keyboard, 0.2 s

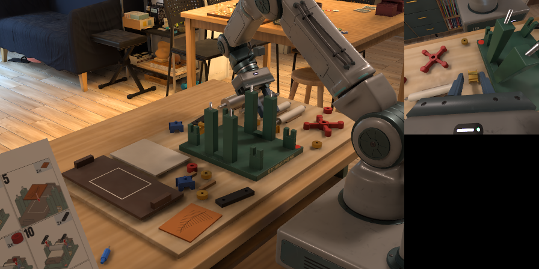R 176 545 1314, 42 72 -56, -79 -1 -61, 37. Base. Camera 615, -1 42 91, 100 2 0

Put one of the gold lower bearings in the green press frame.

> a2 f12 s1 i1 e1
